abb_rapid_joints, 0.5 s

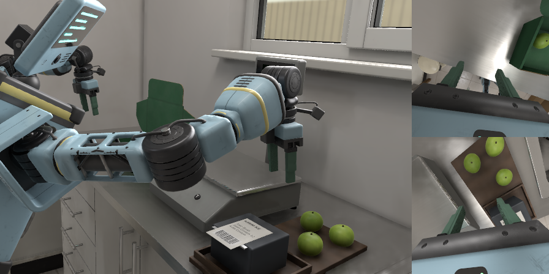R joints 148 73 -96 78 -91 107 -151, 486 -581 174, 10 -7 -99, -43 -90 2, 69. L joints 153 60 -99 116 -74 96 -125, 454 293 170, 17 0 -99, 0 -100 0, 69. Torso joints 380. Base. Camera -229 -1063 464, 67 70 -25, 73 -68 5
T_ROB_R: MoveAbsJ [147.6,72.9,-95.7,77.7,-91.0,107.4,-151.1], vmax, fine, tool0;
T_ROB_R: g_MoveTo 69.4;
T_ROB_L: MoveAbsJ [152.8,60.3,-98.9,115.6,-74.1,95.8,-124.6], vmax, fine, tool0;
T_ROB_L: g_MoveTo 68.8;
Set_torso [380.2];
Set_base [0.0,0.0,0.0];

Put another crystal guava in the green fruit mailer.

T_ROB_R: MoveAbsJ [142.2,73.5,-95.8,60.8,-96.2,101.2,-165.3], vmax, fine, tool0;
